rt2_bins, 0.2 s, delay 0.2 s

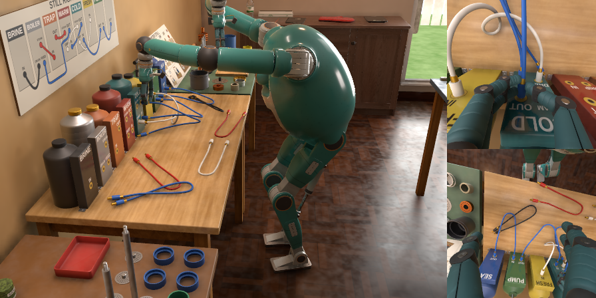R 326 -176 301, 0 0 -100, 0 100 0, 126, tips 0 -75 146, 12 74 147, -12 74 147. L 659 27 140, 6 0 -100, 22 98 1, 6, tips 0 14 144, 12 -8 146, -12 -12 146. Base. Camera 525 1862 821, -9 -89 -45, -99 11 -2

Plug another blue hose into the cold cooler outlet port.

0 128 128 128 128 128 128 0 128 128 128 128 128 128 128 128 128 131 126 128 128 128 128 255 128 128 128 128 128 128 128 128 128 128 128 128
